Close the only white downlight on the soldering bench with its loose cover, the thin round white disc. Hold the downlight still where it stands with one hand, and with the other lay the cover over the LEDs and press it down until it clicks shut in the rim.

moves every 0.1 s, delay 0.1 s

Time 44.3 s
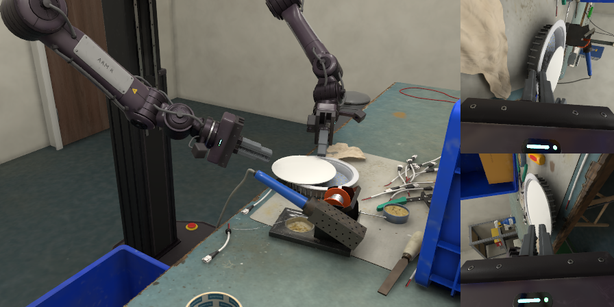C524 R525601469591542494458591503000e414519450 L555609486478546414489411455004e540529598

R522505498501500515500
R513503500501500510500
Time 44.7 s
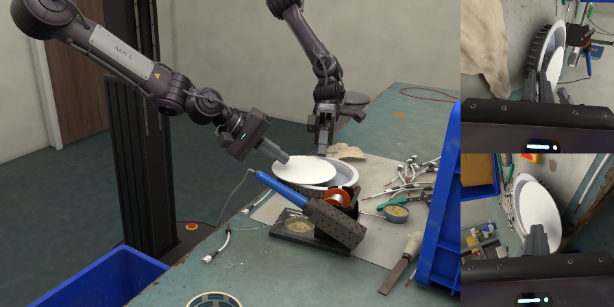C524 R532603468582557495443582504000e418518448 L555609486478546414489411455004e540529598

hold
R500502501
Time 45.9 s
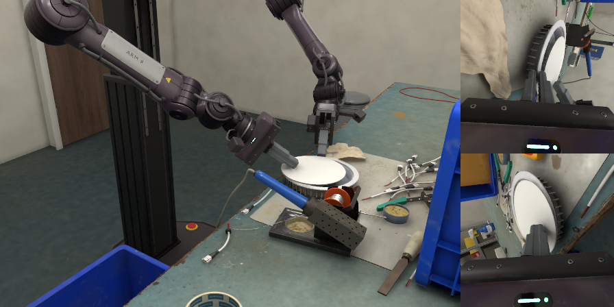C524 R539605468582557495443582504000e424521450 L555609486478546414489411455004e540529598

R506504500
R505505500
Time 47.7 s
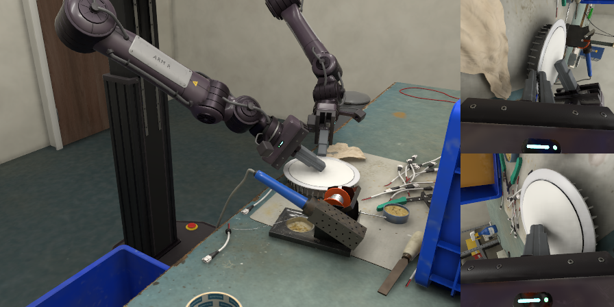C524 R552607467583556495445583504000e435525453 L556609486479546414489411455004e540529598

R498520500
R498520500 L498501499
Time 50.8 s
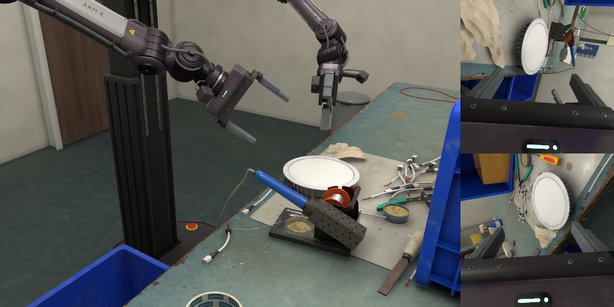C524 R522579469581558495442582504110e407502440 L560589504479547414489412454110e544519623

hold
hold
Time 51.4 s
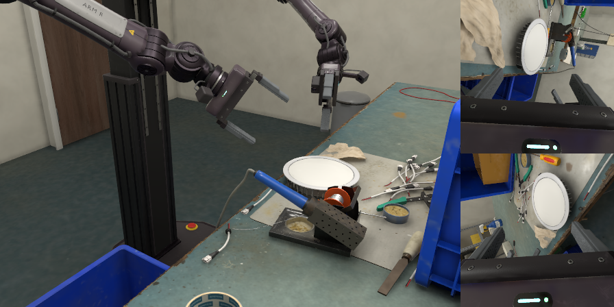C524 R522580469581558495442582504110e407502440 L560589504479547414489412454110e544519623

hold
hold
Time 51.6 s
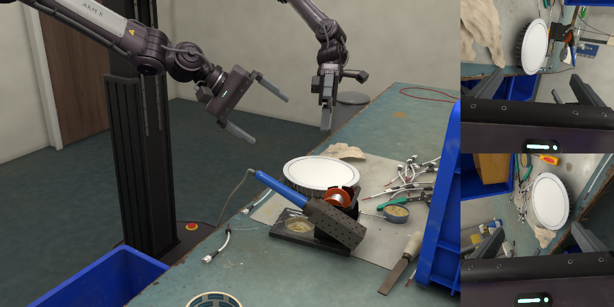C524 R522580469581558495442582504110e407502440 L560589504479547414489412454110e544519623

done
